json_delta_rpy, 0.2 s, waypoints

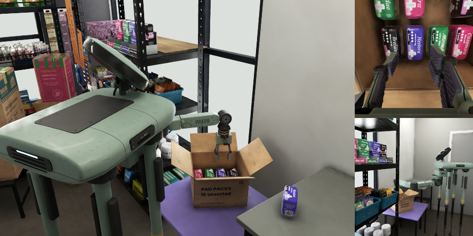R 790 -163 754, -5 -3 -100, -47 88 0, 56. Base. Camera -610 -629 1641, 81 44 -40, 47 -88 -2

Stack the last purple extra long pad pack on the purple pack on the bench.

{"arm": {"position": {"x": 0.0, "y": 0.0, "z": -66.0}}, "base": {"forward": 0.3, "left": 0.4, "turn_left": 0.0}}
